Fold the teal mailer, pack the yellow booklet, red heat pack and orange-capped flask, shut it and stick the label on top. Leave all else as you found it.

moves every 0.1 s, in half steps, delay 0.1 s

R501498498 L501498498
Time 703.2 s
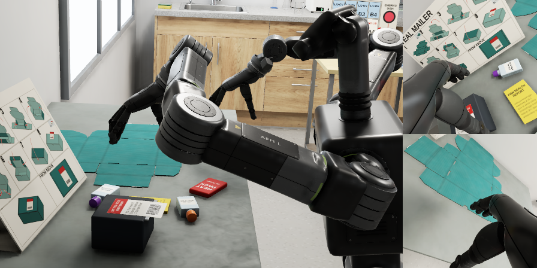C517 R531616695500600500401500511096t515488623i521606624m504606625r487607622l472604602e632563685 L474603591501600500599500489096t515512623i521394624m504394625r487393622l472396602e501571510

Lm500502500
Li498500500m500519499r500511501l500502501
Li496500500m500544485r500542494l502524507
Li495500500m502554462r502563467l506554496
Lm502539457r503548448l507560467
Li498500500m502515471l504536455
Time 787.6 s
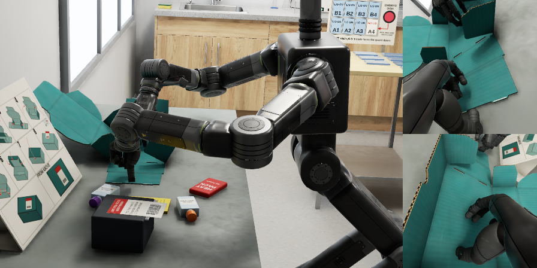C517 R467646722501600501468501405054t515513625i524581625m506581625r490540566l479539560e518618804 L464648645498600507518507402030t516484607i516422608m506456574r490460566l478461560e536601588

hold
hold
hold
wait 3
L504496501
hold
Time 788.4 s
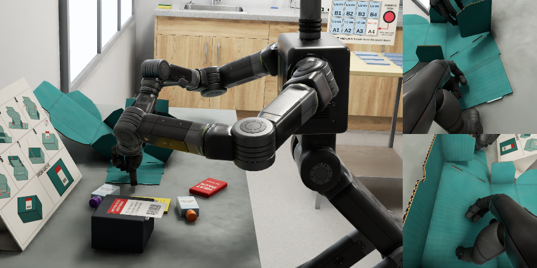C517 R466647723501600501467501406054t515513625i524581625m506581625r490540566l479539560e518618804 L464650645498600507518507402030t516484607i516422608m506456574r490460566l478461560e537602588

hold
hold
hold
R502504501
R502508501
R502514501
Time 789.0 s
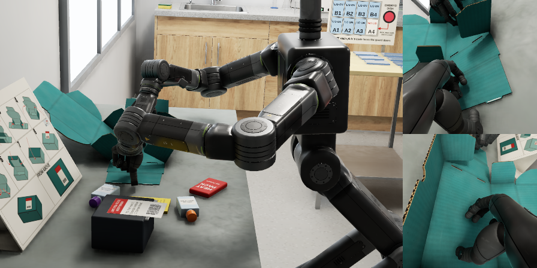C517 R466647723501600501467501406054t515513625i524581625m506581625r490540566l479539560e518618804 L465650645498600507518507402030t516484607i516422608m506456574r490460566l478461560e537602588

R502516504
R502520504
R502524504
Ri499501501
Rt501501500i499502501
Rm501502501
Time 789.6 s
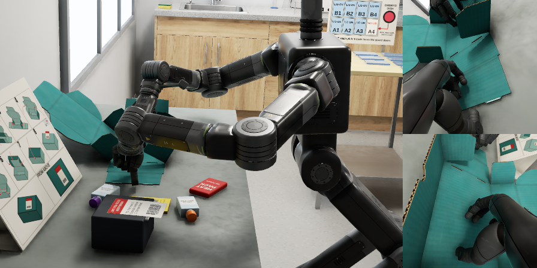C517 R466647722500600500467500406053t514512624i524579625m506580625r490540566l479539560e519618804 L465650645498600507518507402030t516484607i516422608m506456574r490460566l478461560e537602588

Rt501502500i499503500
hold
R504526505i499504500
R504528505t501502500 L499500502
Rm500502501
L499502502
hold
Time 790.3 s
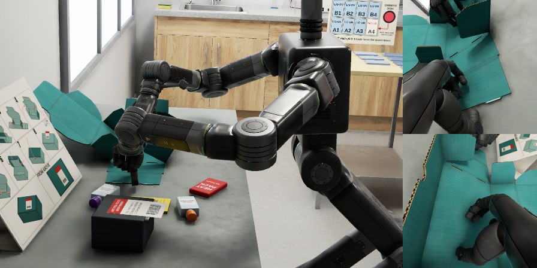C517 R466647722499600500467500406054t515512624i523580625m506581625r490540566l479539560e519619804 L465650645498600507518507402030t516484607i516422608m506456574r490460566l478461560e537602588

R502528504t501503500
Ri500504500
Rt502503500
hold
Rt502503501i500504501 L499500502
L498502503500498497500
L497506505
Rt502503500m500502501 L494508505
L494508505
